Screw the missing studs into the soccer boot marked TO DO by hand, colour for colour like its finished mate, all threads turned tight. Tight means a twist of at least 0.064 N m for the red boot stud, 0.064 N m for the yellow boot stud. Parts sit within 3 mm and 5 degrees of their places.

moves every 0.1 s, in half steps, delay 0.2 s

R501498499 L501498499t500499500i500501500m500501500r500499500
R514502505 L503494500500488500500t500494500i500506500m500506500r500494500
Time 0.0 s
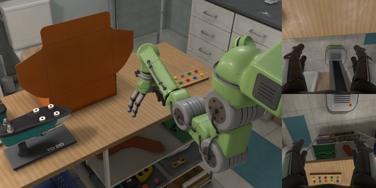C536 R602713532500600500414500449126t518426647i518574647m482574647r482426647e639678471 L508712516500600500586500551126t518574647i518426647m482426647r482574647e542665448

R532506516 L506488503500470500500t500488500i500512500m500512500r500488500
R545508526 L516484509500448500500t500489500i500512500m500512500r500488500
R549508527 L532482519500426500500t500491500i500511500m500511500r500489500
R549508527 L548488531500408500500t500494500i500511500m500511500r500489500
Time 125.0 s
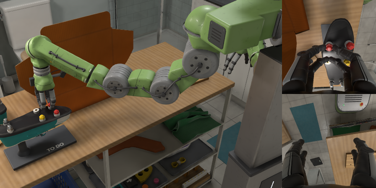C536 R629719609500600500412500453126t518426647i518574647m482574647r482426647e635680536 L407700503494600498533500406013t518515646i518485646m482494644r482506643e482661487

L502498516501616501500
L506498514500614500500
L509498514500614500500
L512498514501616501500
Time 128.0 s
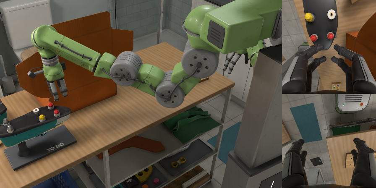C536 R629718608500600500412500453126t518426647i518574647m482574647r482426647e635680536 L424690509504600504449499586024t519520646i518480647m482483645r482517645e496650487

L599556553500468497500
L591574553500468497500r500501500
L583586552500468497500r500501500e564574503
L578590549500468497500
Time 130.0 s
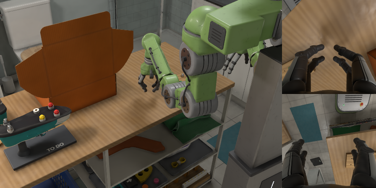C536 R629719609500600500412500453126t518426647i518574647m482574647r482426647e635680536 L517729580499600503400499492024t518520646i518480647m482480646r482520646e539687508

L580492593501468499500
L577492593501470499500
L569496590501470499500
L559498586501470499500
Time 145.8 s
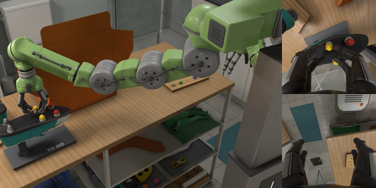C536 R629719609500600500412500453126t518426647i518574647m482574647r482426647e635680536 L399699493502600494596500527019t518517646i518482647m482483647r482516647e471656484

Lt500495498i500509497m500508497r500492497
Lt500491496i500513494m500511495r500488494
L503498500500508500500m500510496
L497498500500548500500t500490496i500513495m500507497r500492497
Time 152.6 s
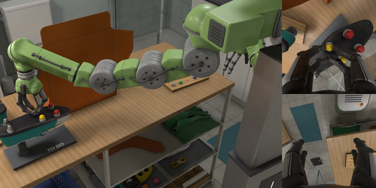C536 R629719609500600500412500453126t518426647i518574647m482574647r482426647e635680536 L396700494498600494593500462014t518515646i518485646m482493643r482506643e471655485

L493496513500622500500
L496496516500622500500
L499498516501622501500
L503496517501622501500
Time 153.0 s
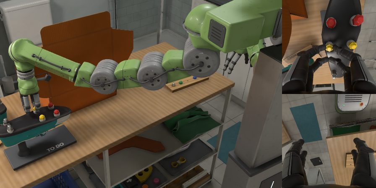C536 R629719609500600500412500453126t518426647i518574647m482574647r482426647e635680536 L393700496494600498530500405014t519515646i518485646m482493643r482506643e472655485

L507496515500622500500e499500499
L510496515500624500500e497498500
L515498514500622500500e499498501
L517496511500620500500e499494501
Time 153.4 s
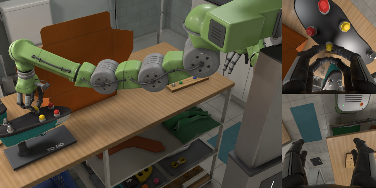C536 R629719608500600500412500453126t518426647i518574647m482574647r482426647e635680536 L394700500494600503445500416013t519514646i518485646m482493643r482506643e472655485

L519496507501622499500e499492501
L520498505501624499500e497492503
L521496501500622500500
L521496495500624500500
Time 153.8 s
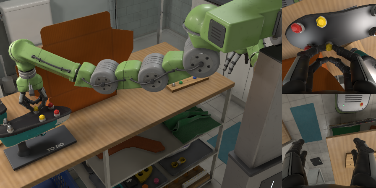C536 R629719608500600500412500453126t518426647i518574647m482574647r482426647e635680536 L397700502499600507401500487014t519514646i518485646m482493643r482506643e472654485

L520498491500622500500
L518496490500622500500
L515496487500622500500
L512496484500622500500
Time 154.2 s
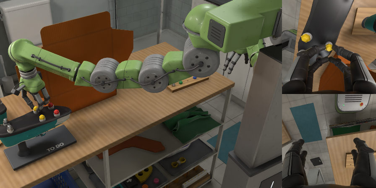C536 R629719609500600500412500453126t518426647i518574647m482574647r482426647e635680536 L400700501504600505427500569014t519514646i518484646m482493643r482506643e472653484

L508496483500622500500
L505496483500616500500t500494498i500510497m500503499r500498499
L503496489500574500500t500498499i500503499m500501500r500499500
L503494494t500501500i500499500m500499500r500501500
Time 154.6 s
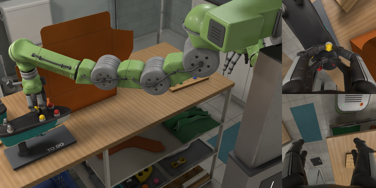C536 R629719609500600500412500453126t518426647i518574647m482574647r482426647e635680536 L402700497507600500506500600014t519514646i518484646m482493643r482506643e473649484

Re499502501 L503490500500494500500t500501500i500499500m500499500e499484501
L504488504500472500500t500502500i500498500m500498500r500502500
L505486510500436500500t500502500i500498500m500497500r500503500
L505490513500402500500t500503500i500497500m500497500r500504500
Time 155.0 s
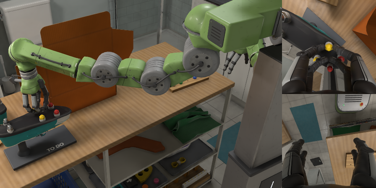C536 R629718609500600500412500453126t518426647i518574647m482574647r482426647e635680536 L401699497507600498523500597017t519516646i518483647m482492643r482507643e473646484

L500494514500384500500i500498500m500494502r500508502
L496498513500380500500t500502500i500499500m500493502r500508502
L493498513500380500500m500493502r500508502
L490498510500380500500t500501500m500495502r500505502
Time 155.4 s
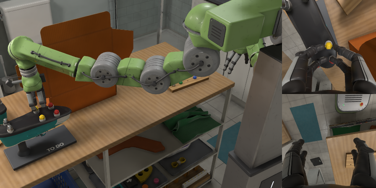C536 R629719609500600500412500453126t518426647i518574647m482574647r482426647e635680536 L401698500506600503456500590022t519518646i518480647m482487644r482513644e472649484

L490498507500380500500m500496501
L489496503499380501500r500502501
L487496499499380501500
L489498497500380500500
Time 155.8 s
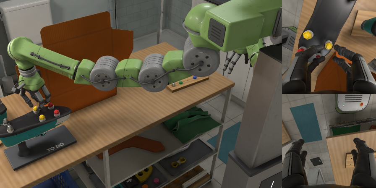C536 R629719609500600500412500453126t518426647i518574647m482574647r482426647e635680536 L398698502502600507403500525024t519520646i518480647m482481646r482519647e472652485

L487498493500380500500
L488498492500380500500
L491498486499380501500
L494496486499380501500
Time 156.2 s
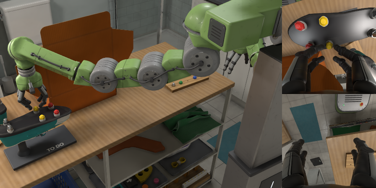C536 R629719609500600500412500453126t518426647i518574647m482574647r482426647e635680536 L395698501497600505418500443024t519520646i518480647m482480646r482520647e471653485

L498498484501380501500
L502496483501380501500
L505498480500380500500
L508496483500382500500
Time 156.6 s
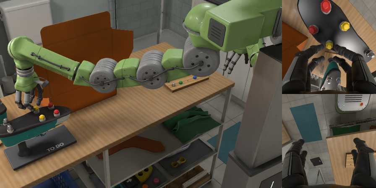C536 R629719609500600500412500453126t518426647i518574647m482574647r482426647e635680536 L393698498493600501490500401024t519520646i518480647m482480646r482520647e471655485

L511498486500382500500
L515498487500380500500
L517498488500378500500
L518498492500380500500
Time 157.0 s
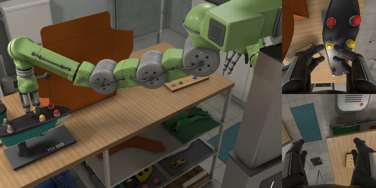C536 R629719609500600500412500453126t518426647i518574647m482574647r482426647e635680536 L394698495495600496568500427024t519520646i518480647m482480646r482520647e471655485

L518500495500380500500
L520504499500388500500t500498500i500503500m500502500r500497500
L516508498499430499500t500495500i500505500m500504500r500495500
L508508500500472500500r500495500
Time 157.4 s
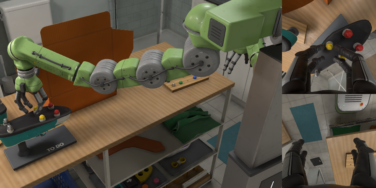C536 R629719609500600500412500453126t518426647i518574647m482574647r482426647e635680536 L397699493500600493600500504024t519520646i518480647m482480646r482520647e471655485

Lt500495500i500505500m500504501r500495500
L504500498500500500500t500501500i500501500m500504501
Lt500497499i500505498m500503499r500496498
Lt500494497i500510496m500507496r500492496
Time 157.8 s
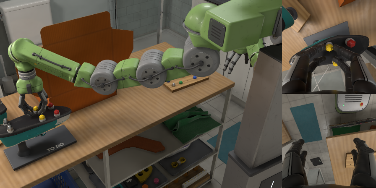C536 R629719609500600500412500453126t518426647i518574647m482574647r482426647e635680536 L399700494502600494597500526016t519516647i518484647m482484647r482514647e471656485

L501498499500508500500t500490496i500514494m500511494r500488494
L496498499500550500500m500509496r500490496
L490498499500594500500t500490497i500514495
L487498502500618500500t500490496i500513495
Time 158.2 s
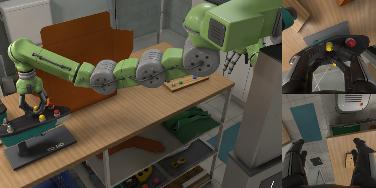C536 R629719609500600500412500453126t518426647i518574647m482574647r482426647e635680536 L398700493502600493598500520014t519515646i518486646m482492643r482506643e471655485

L487498505501622501500
L489498509501620501500
L490498510500622500500e500504500
L493498513500622500500e500504500
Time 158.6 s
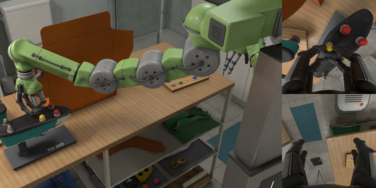C536 R629719609500600500412500453126t518426647i518574647m482574647r482426647e635680536 L395700494496600495581500442013t519515646i518486646m482492643r482505643e472655485

L496498516500622500500e500502500
L500496517501622501500e501502501
L503498517501622501500
L507498515500622500500
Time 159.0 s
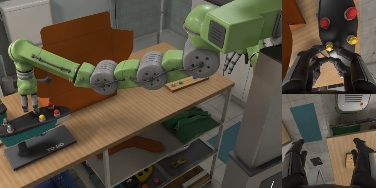C536 R629719609500600500412500453126t518426647i518574647m482574647r482426647e635680536 L393700497493600499508500400013t519515646i518486646m482492643r482505643e471656485

L510498515500622500500
L515498514500622500500
L517496511501622501500
L519498507500622500500
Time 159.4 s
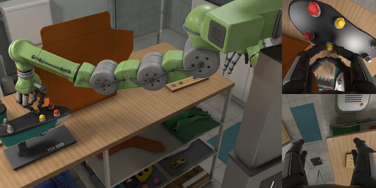C536 R629719609500600500412500453126t518426647i518574647m482574647r482426647e635681536 L394700501495600505428500430013t519515646i518485646m482492643r482505643e472655485

L518498504500622500500
L520498499500622500500
L520498497501622499500
L518496492501622499500e501490499
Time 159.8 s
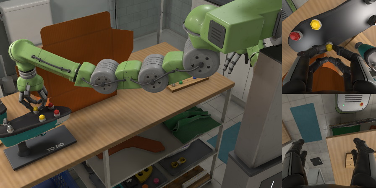C536 R629719608500600500412500453126t518426647i518574647m482574647r482426647e635681536 L398700502500600506401500510013t519514646i518485646m482492643r482505643e472654485

L518496490500622500500e500494503
L515498487500622500500
L512498484500624500500
L508496483500624500500
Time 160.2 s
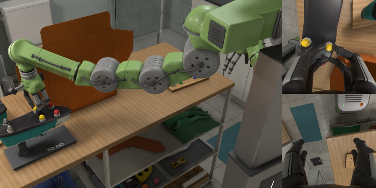C536 R629718608500600500412500453126t518426647i518574647m482574647r482426647e635680536 L401700500506600504444500583013t519514646i518485646m482492643r482505643e472652485

L505496483500614500500t500494498i500511496m500503499r500497499
L504496490500574500500t500498499i500504499m500501500r500499500
L504494496t500501500i500499500m500499500r500501500
L504490501500494500500t500501500i500499500m500499500r500501500
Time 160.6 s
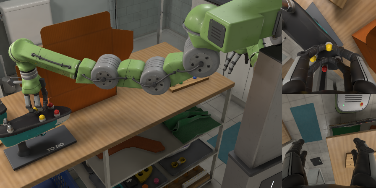C536 R629719609500600500412500453126t518426647i518574647m482574647r482426647e635680536 L402700497507600498523500597014t519514646i518485646m482492643r482505643e473649484

L504488504500472500500t500502500i500498500m500498500r500502500
L503486508500436500500t500502500i500498500m500497500r500503500
L503490511500402500500t500502500i500498500m500497500r500503500
L500492514500382500500t500502500m500495501r500507501
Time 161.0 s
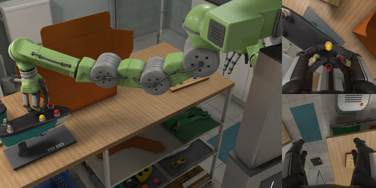C536 R629719609500600500412500453126t518426647i518574647m482574647r482426647e635680536 L402699497507600499514500599018t519516646i518482647m482491643r482507643e473648485

L498498514500380500500t500502500m500494502r500509502
L493496513500380500500m500493502r500509502
L490498510500380500500m500495502r500506502
L489496506499380501500m500496502r500504502
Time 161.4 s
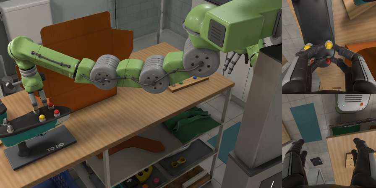C536 R629719609500600500412500453126t518426647i518574647m482574647r482426647e635680536 L401698500506600504437500578022t519519646i518480647m482485645r482514644e472652485

L489498503499380501500t500501500m500498501
L487498502500378503500
L486498498501378501500
L487498493500378500500
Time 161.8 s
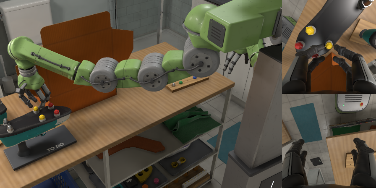C536 R629719609500600500412500453126t518426647i518574647m482574647r482426647e635680536 L398698502500600506400500503023t519520646i518480647m482481647r482519647e471654485

L488496489500378500500
L493496487500380500500
L495498485500380500500
L497496483499380501500
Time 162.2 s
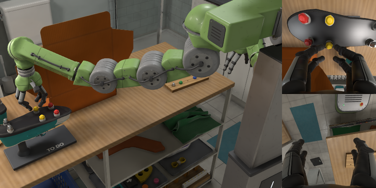C536 R629719609500600500412500453126t518426647i518574647m482574647r482426647e635680536 L394698501495600505433500425024t519520646i518480647m482481647r482520647e471655485

L501498482499378501500
L505498483500378500500
L508498483500380500500
L512496484500380500500
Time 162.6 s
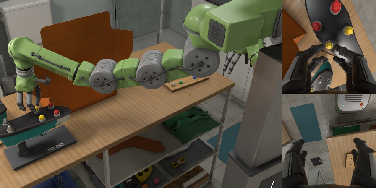C536 R629719609500600500412500453126t518426647i518574647m482574647r482426647e635680536 L393698497493600499514500401024t519520646i518480647m482481647r482520647e471655485

L517498485500380500500
L518498490499378501500
L518498492499380501500
L520502497500380500500
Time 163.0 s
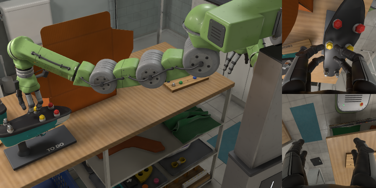C536 R629719609500600500412500453126t518426647i518574647m482574647r482426647e635680536 L395698494496600494584500446024t519520646i518480647m482481647r482520647e471655485

L520506497500388500500t499498500i500503500m500503500r500497500
L514508500500428500500t499496500i500506500m500505500r500495500
L508506500500470500500r500495500
Lt500496501m500504500r500495500
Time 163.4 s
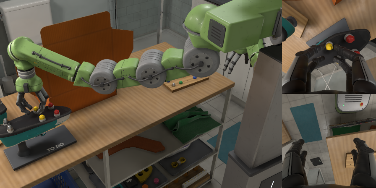C536 R629719609500600500412500453126t518426647i518574647m482574647r482426647e635680536 L398699493502600493597500524022t519519646i518481647m482482647r482519647e471656485

L504500498t501500500i500502499m500501499r500499499
Lt500497499i500507497m500505498r500494498
Lt500493497i500513495m500510496r500490496
L503498500500508500500t500491496i500515494m500512495r500488495
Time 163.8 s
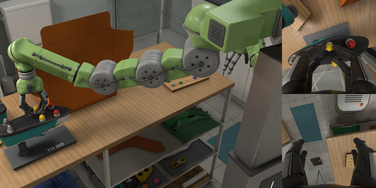C536 R629719609500600500412500453126t518426647i518574647m482574647r482426647e635680536 L399700493502600493596500529016t519516647i518485647m482486646r482513646e471656485

L497498500500548500500
L492498500500592500500t500490496i500515494m500507497r500493497
L489498500500616500500m500506498r500494498
L489498503501620501500
